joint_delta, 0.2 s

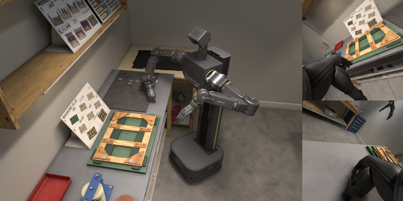R joints 43 75 -70 123 91 -45 -44, 358 -208 -2, 1 0 -100, 18 98 0, 10, tips 14 22 91, 15 53 92, 5 37 62, -8 34 56, -18 33 50. L joints 146 93 -130 129 84 -70 23, 421 331 226, 0 0 -100, -96 26 0, 81, tips 13 10 103, 18 -89 104, 3 -90 105, -11 -90 102, -24 -88 86. Torso joints 723. Base. Camera 1125 1256 1243, -36 -71 -60, -88 48 -3

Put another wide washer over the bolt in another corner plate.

R500500500499500500499499t500501499i500498499m500500500r500500500l500500499 L500499500500500500500500 B500500500
